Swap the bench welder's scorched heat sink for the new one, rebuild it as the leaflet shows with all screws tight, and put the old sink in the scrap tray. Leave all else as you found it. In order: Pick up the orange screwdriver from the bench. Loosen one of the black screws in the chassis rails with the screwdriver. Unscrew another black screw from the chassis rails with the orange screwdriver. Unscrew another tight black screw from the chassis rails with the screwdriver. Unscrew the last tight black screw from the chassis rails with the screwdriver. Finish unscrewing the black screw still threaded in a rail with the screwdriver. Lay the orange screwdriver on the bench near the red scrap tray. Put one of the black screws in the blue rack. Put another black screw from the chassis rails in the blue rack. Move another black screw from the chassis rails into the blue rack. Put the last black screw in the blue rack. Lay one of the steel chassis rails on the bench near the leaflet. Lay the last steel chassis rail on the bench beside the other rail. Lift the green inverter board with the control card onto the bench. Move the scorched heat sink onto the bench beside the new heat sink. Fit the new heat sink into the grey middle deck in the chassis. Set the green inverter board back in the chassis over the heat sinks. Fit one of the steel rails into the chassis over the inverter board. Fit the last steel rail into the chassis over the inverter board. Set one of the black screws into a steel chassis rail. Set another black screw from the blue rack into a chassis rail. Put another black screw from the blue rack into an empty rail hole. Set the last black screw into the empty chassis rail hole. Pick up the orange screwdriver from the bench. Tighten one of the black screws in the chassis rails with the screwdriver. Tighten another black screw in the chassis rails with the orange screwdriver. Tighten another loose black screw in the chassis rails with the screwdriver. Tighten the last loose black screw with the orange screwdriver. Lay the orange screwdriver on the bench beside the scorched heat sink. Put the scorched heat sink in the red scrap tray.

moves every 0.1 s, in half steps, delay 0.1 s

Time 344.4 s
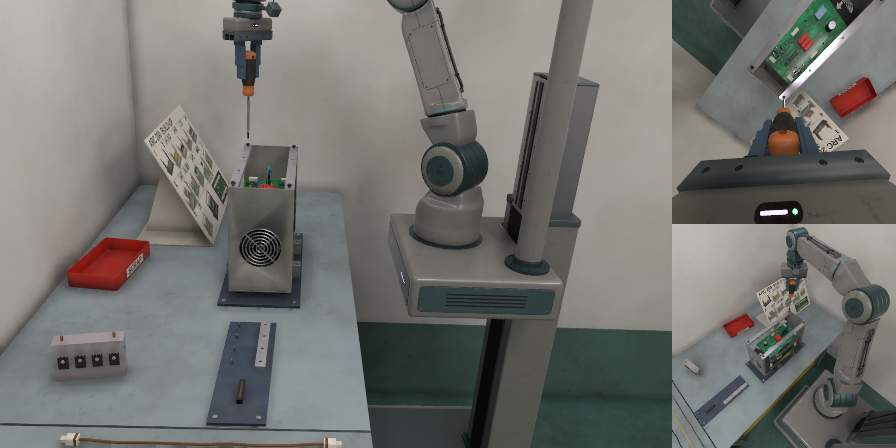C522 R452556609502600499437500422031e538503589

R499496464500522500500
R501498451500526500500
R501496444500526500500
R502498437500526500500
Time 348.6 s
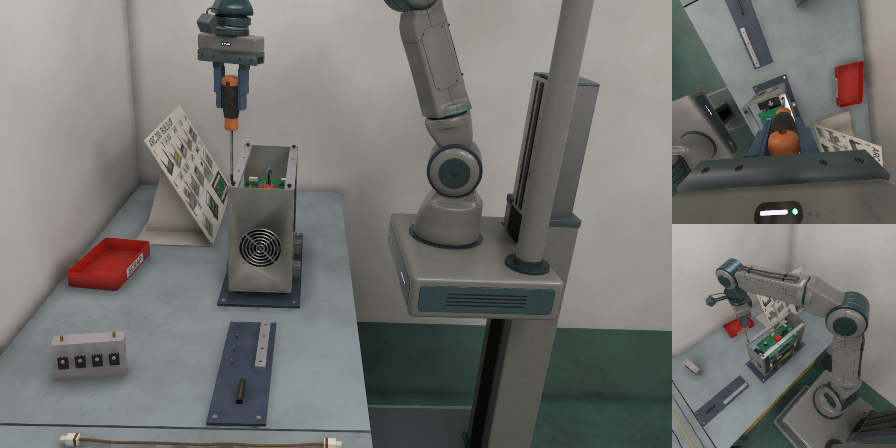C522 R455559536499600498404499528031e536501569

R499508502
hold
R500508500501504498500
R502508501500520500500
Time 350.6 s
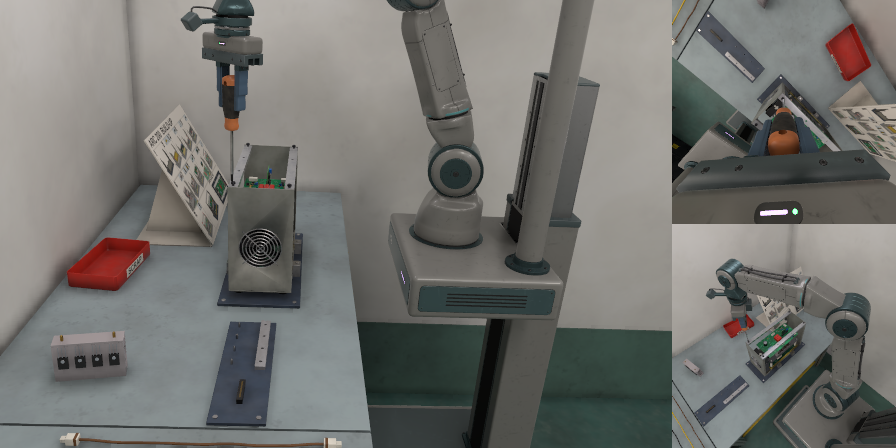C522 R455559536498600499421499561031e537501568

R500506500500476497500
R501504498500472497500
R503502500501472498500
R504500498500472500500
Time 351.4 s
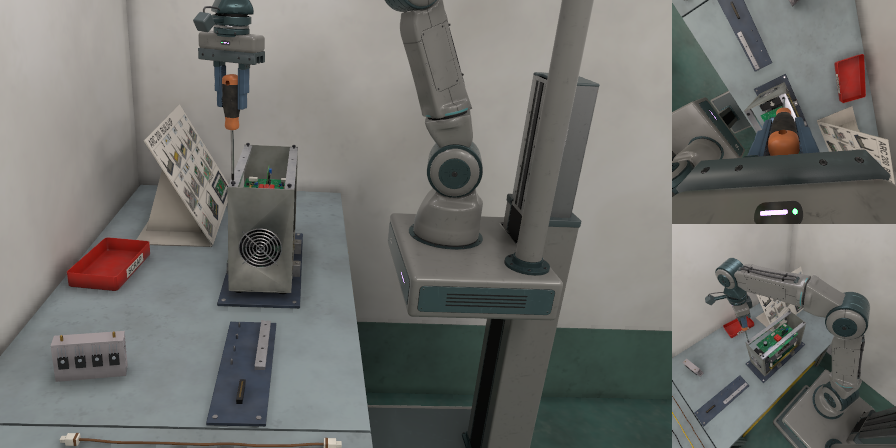C522 R455558536499600498403500525031e537501568

R501496498500474500500
hold
R500500500500496500500
hold
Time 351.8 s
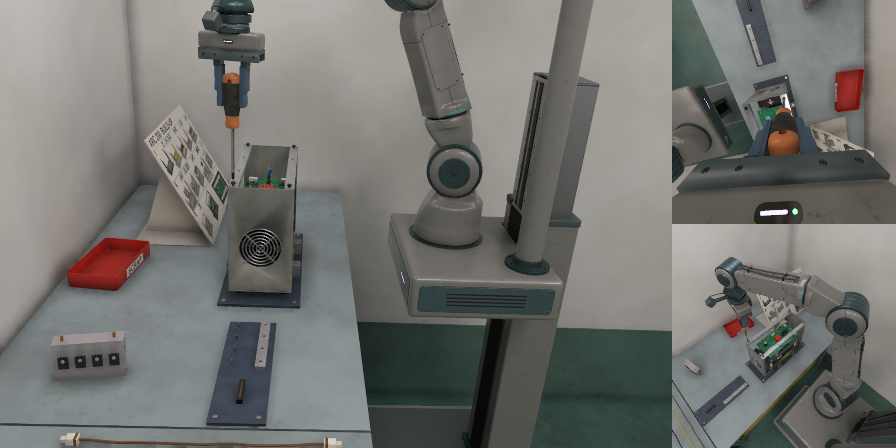C522 R455558536500600498401500513031e536501569

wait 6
R500502503
R499504504
hold
R499500502
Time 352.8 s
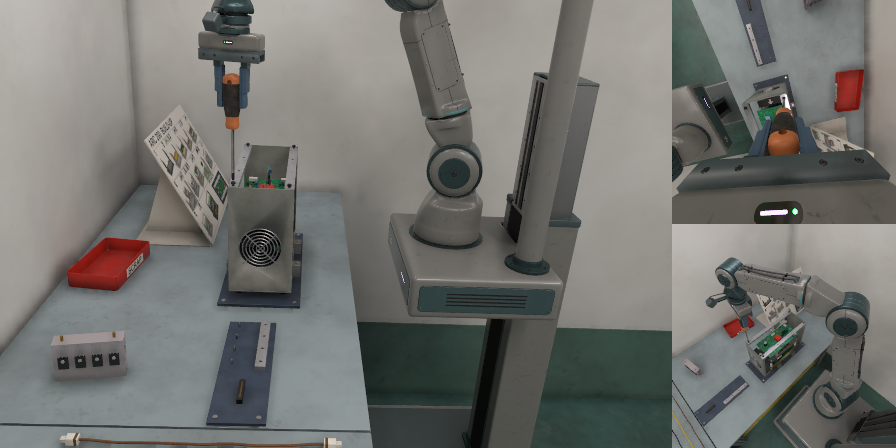C522 R455558536500600498401500513031e536501569

hold
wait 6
R502502501
R502504501
R500504503
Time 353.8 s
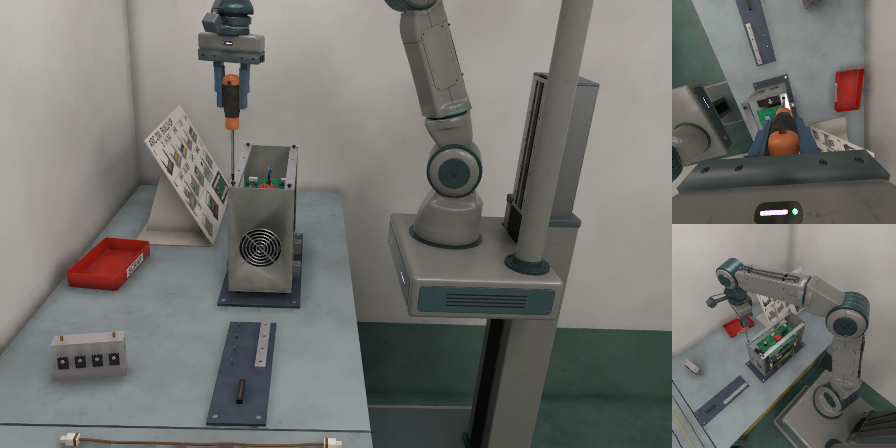C522 R455559536500600498401500513031e537501569

R500504503
R500506500
R500506500
hold
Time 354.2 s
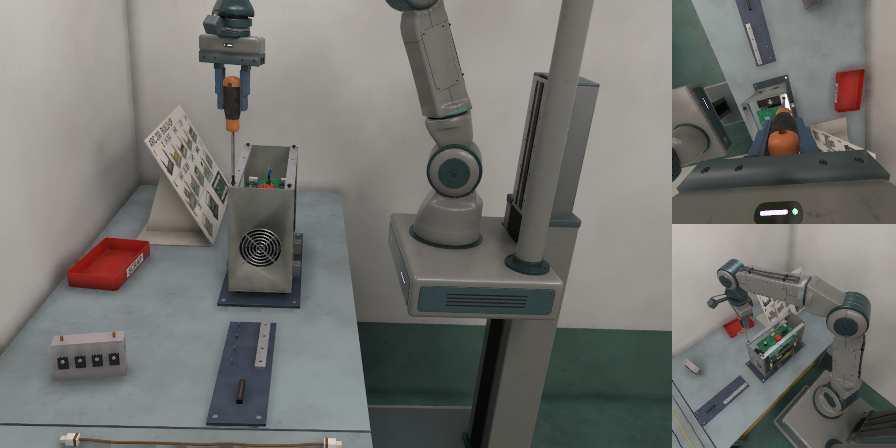C522 R455560536499600497401500513031e537501569

hold
R498506499501528498500
R498506499501552498500
R500506500500540500500
R500506500
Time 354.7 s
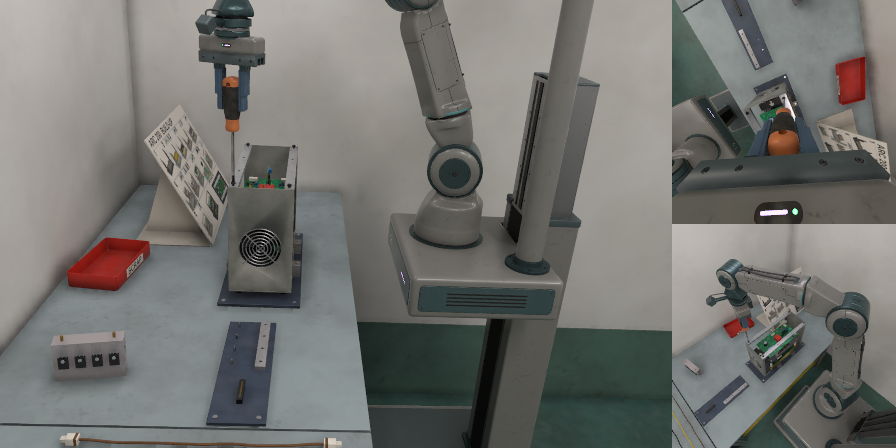C522 R455560536499600498406500535031e537501568

hold
hold
R498504499500530500500
R500504500500554500500
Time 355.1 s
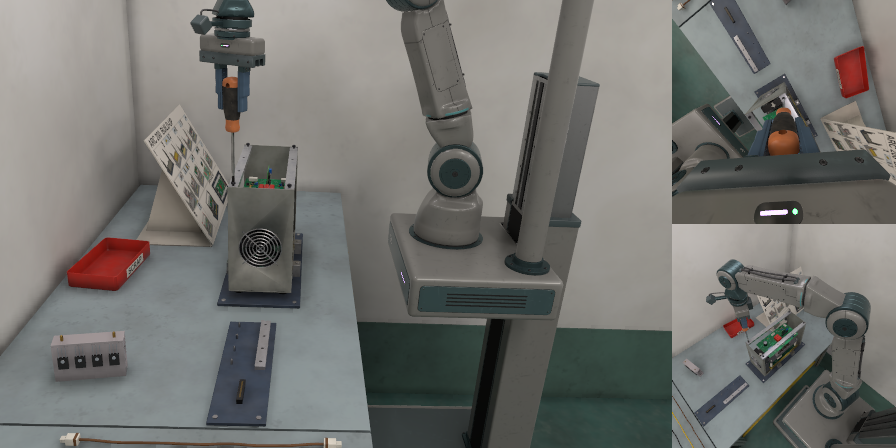C522 R455560536499600498409500540031e537501568

R500504500500540500500
hold
hold
R498504499
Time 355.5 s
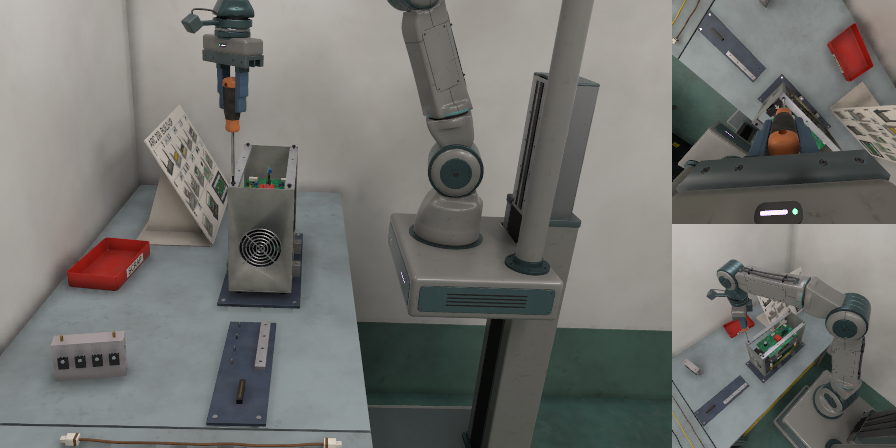C522 R455560536498600498420500561031e537500567

hold
hold
hold
hold
R500504497500476500500
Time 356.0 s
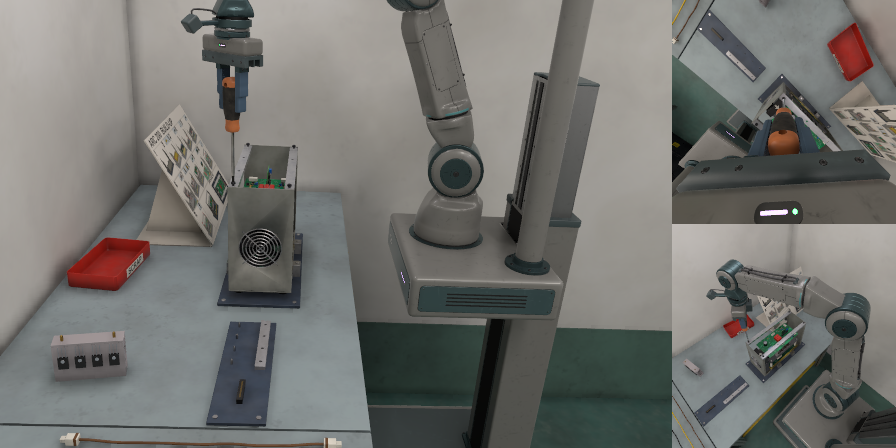C522 R455560536499600498420500561031e537501567

R500504497500450500500
R498502499500440500500
R500502500500444500500
R500502500500464500500
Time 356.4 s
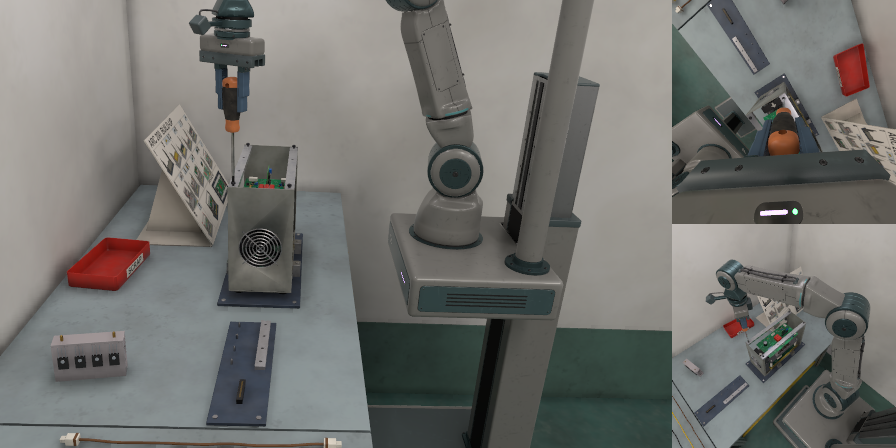C522 R455560536499600498405500530031e537501568

hold
hold
R498502499500464500500
R498502499500436500500
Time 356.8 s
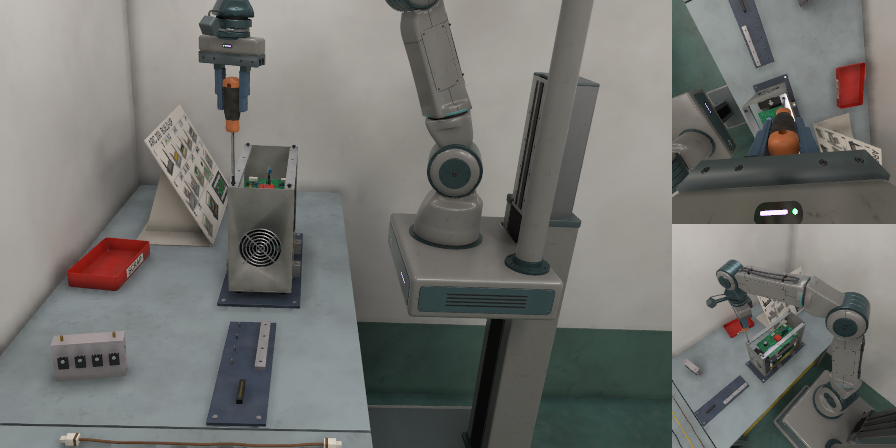C522 R455560536499600498401500517031e536501569

R500502500500452500500
R500502500
hold
hold
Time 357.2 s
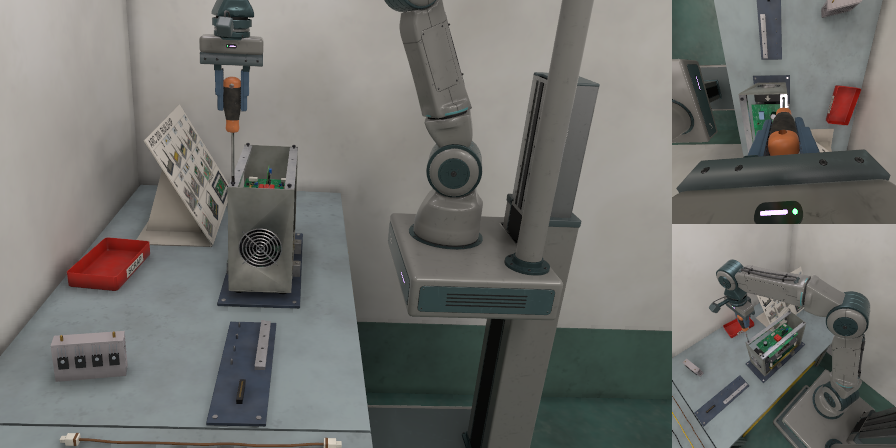C522 R455560536500600498401500489031e536501569

R500502500500464500500
R500504500500436500500e495502514
R500504500500454500500
R500504500498482499500
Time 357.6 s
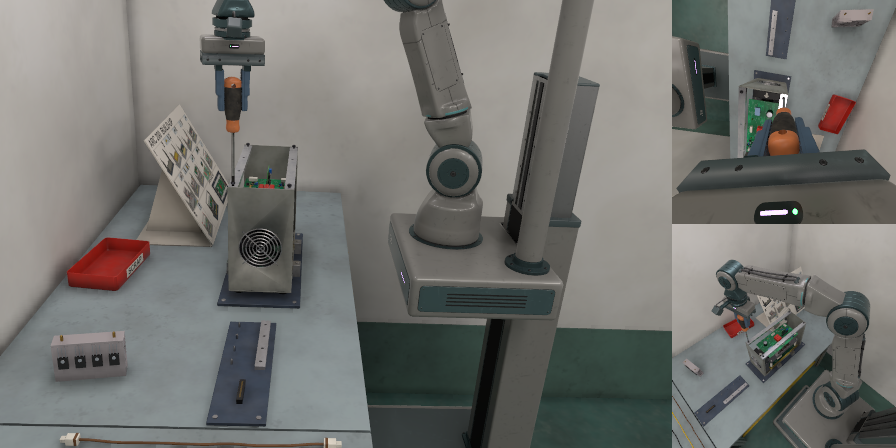C522 R455560536500600498408500462031e536501571

hold
hold
R500504497500466500500
R500504497500438500500
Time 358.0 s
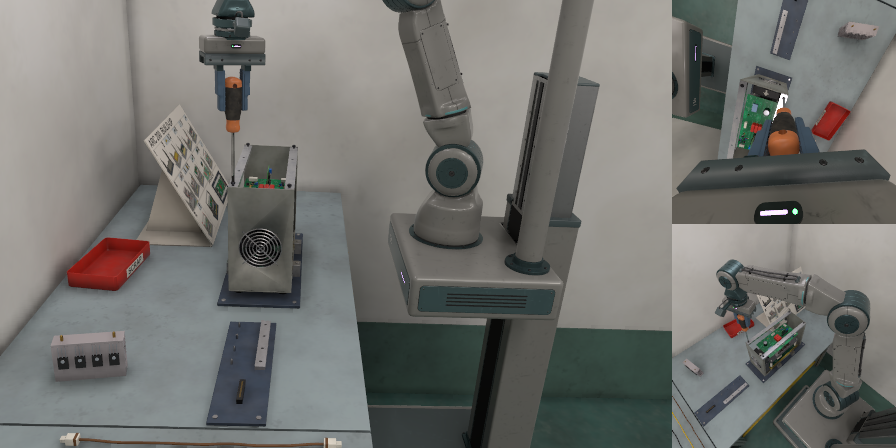C522 R455560536500600498411500455031e536501571

R501504498498454499500
R501504498498482499500
hold
hold
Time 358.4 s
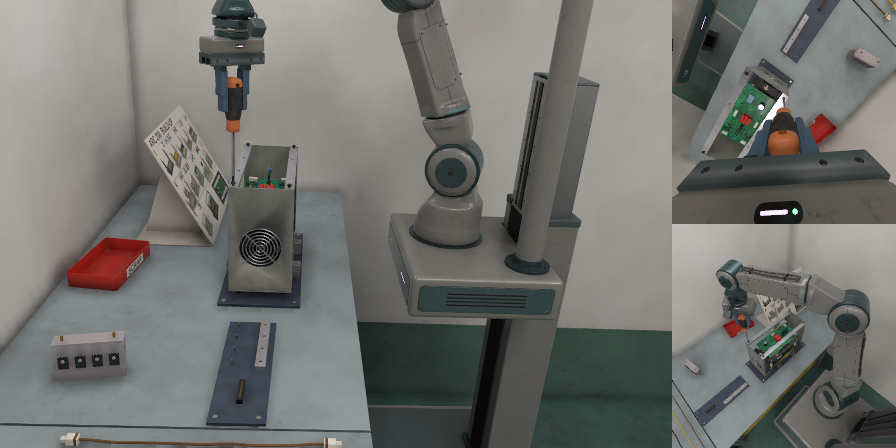C522 R455560536501600499427500432031e535501572

R501504498498466499500
R500504500498438499500
R500504500498454499500
R500504500500482500500
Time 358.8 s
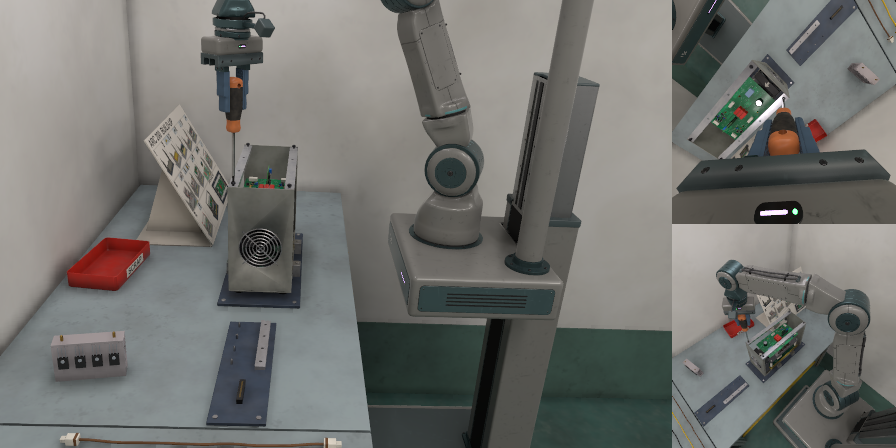C522 R455560536501600499449500414031e535501573

R500504497
hold
R500504500498496499500
R500504500498466499500
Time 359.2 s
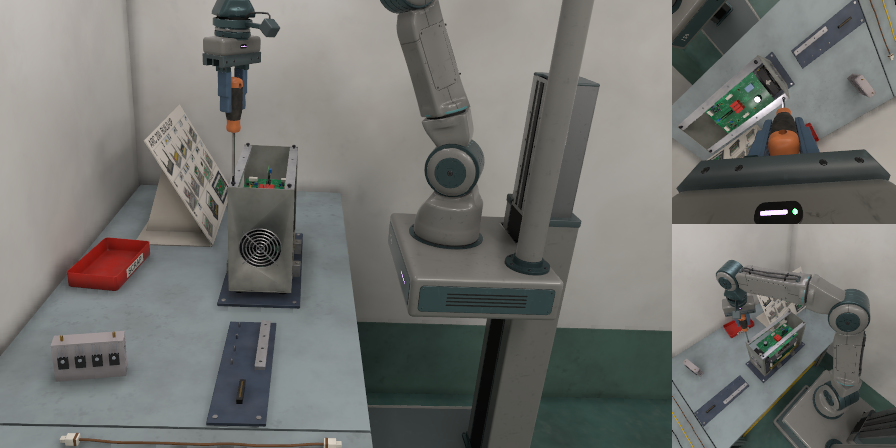C522 R455560536501600499451500413031e535501573

R500504500500440500500
R497504500498454499500
hold
R500504500500498500500
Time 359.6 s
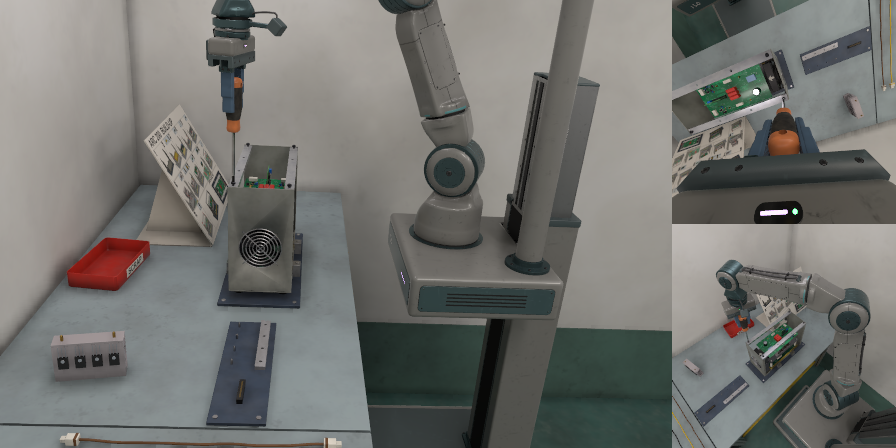C522 R454560536502600499480500402031e534502574

hold
R500502500500494500500
R500502500500466500500
R500502500500440500500
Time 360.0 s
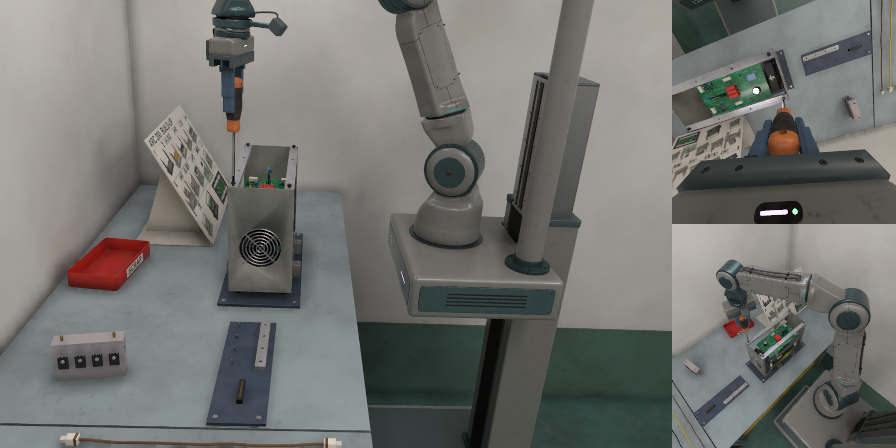C522 R454560536502600500491500400031e534502574

R500502500500454500500
hold
hold
hold
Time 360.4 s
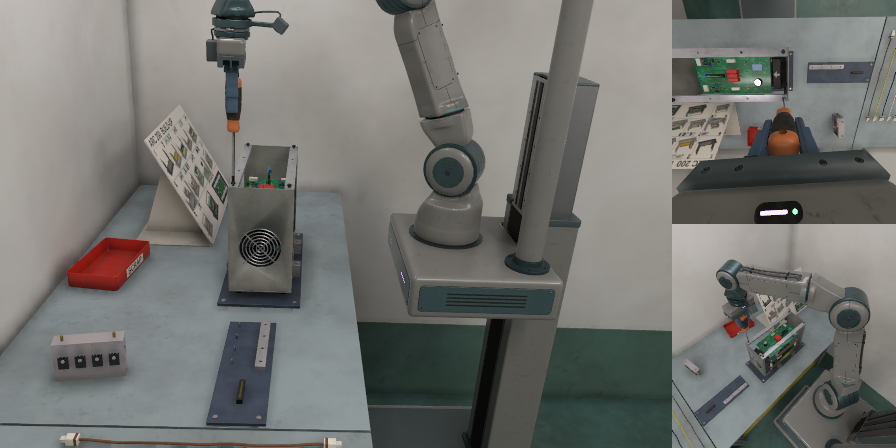C522 R454560536502600500511500401031e533502575

R500496500
R500492500
R500486500
R498484499
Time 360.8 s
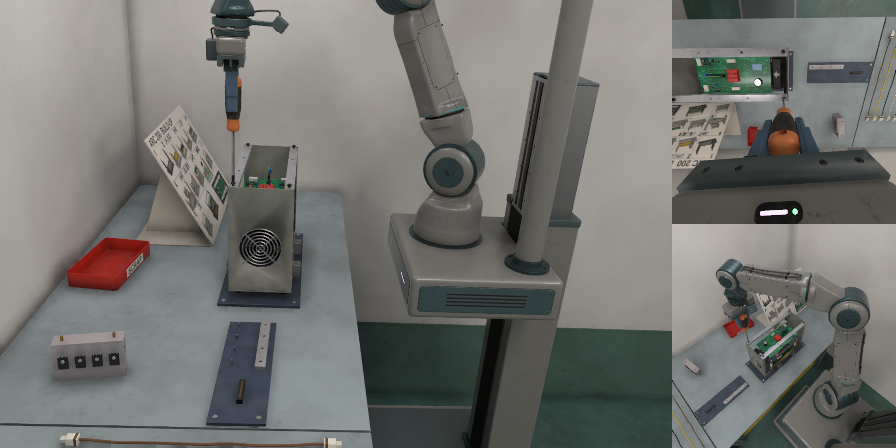C522 R454559536502600500511500401031e534502575

R498484499
R500484500
R503486500
R501488498500506500500
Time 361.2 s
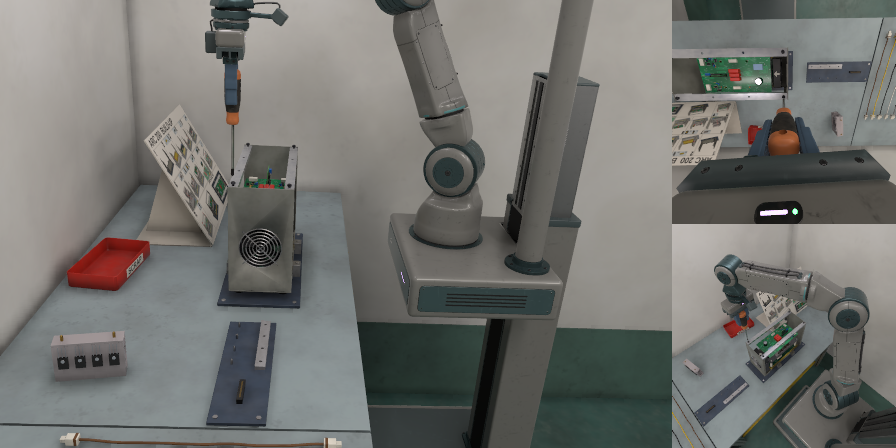C522 R454555536502600500511500401031e533502575

R500492500500544500500
R500496500500584500500
R502496501500602500500
R502498501500604500500
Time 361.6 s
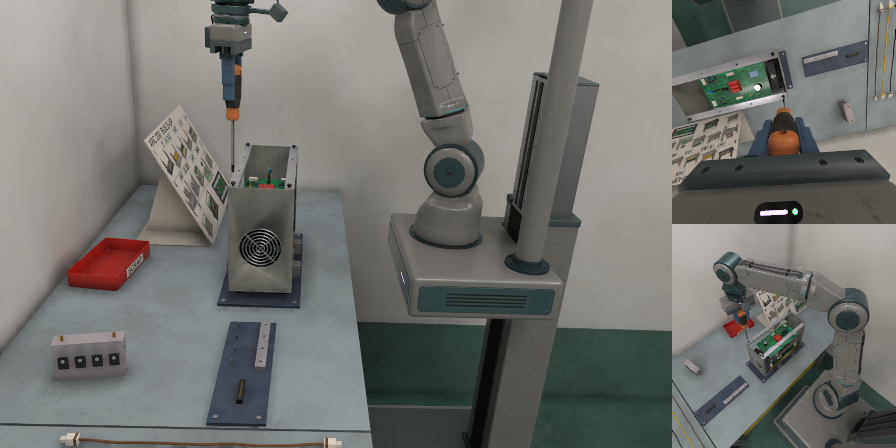C522 R454554536502600499469500405031e535502573

R499500502500604500500
R499500502500604500500
R500498500500606500500
R502500501500606500500
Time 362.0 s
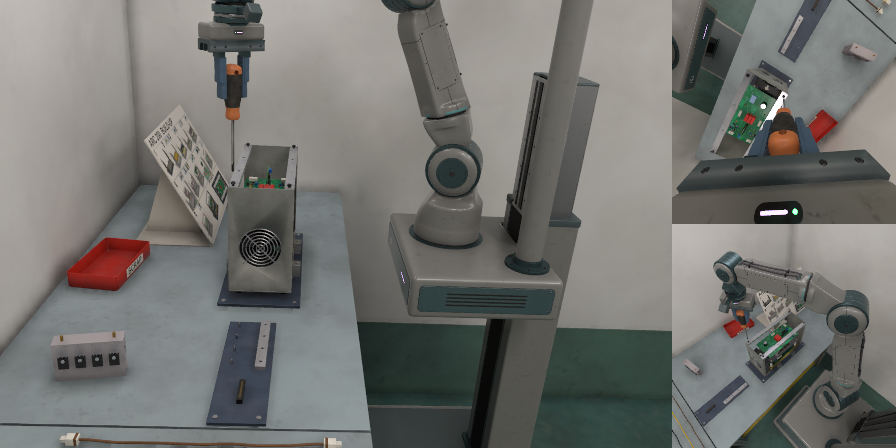C522 R455554536501600498411500455031e536501570

R500500500500604500500
R500500497500600500500
R490504483500578500500
R479510467500552500500
